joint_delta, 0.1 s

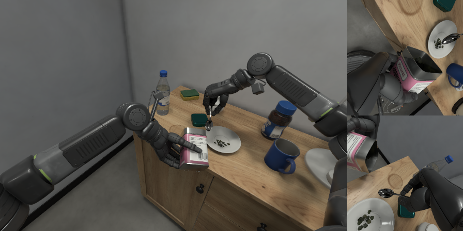R joints 73 77 -51 89 110 -74 -42, 490 -416 134, 4 4 -100, 63 77 5, 0, tips 17 35 124, 17 53 125, 6 44 69, -10 41 61, -21 40 55. L joints 82 -6 -76 73 98 -70 105, 375 -267 97, -69 -67 -25, -41 7 91, 67, tips 18 -7 125, 20 -89 125, 3 -88 125, -13 -88 122, -28 -85 109. Torso joints 204. Camera 140 -46 500, 67 -40 -63, -47 -88 6

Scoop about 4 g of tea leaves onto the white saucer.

R561414471391529396504500t501505500i500495499m500500501r500500500l500500500 L501500500501500500501485t500451486i500529496m501517497r500506500l500502501
